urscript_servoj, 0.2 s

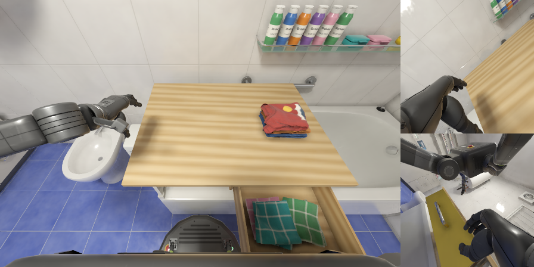R joints 118 147 -145 63 156 -106 -160, -9 -473 773, 71 38 -59, 25 66 71, 31, tips 15 24 124, 21 70 125, 4 70 125, -13 71 122, -28 73 110. L joints 87 75 -89 136 37 -59 67, 442 235 988, 30 -5 -95, -94 16 -31, 96, tips 15 13 123, 21 -106 124, 4 -106 126, -12 -107 122, -28 -103 103. Torso joints 283. Base. Head 0 50. Camera 88 0 1366, 61 0 -79, 0 -100 0
servoj([2.0594, 2.5570, -2.5267, 1.0998, 2.7229, -1.8542, -2.7875]) # right
rq_move(172) # right
set_thumb([0.015, 0.024, 0.124]) # right
set_index([0.021, 0.070, 0.125]) # right
set_middle([0.004, 0.070, 0.125]) # right
set_ring([-0.013, 0.071, 0.122]) # right
set_little([-0.028, 0.073, 0.110]) # right
servoj([1.5201, 1.3017, -1.5471, 2.3800, 0.6442, -1.0256, 1.1755]) # left
rq_move(0) # left
set_thumb([0.015, 0.013, 0.123]) # left
set_index([0.021, -0.106, 0.124]) # left
set_middle([0.004, -0.106, 0.126]) # left
set_ring([-0.012, -0.107, 0.122]) # left
set_little([-0.028, -0.103, 0.103]) # left
set_torso([0.283])
set_base([0.000, 0.000, 0.0000])
set_head([-0.0009, 0.8710])

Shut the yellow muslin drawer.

servoj([2.1576, 2.5467, -2.5733, 0.9916, 2.6748, -1.8773, -2.8142]) # right
set_little([-0.028, -0.104, 0.102]) # left
set_base([0.000, 0.000, -0.0001])
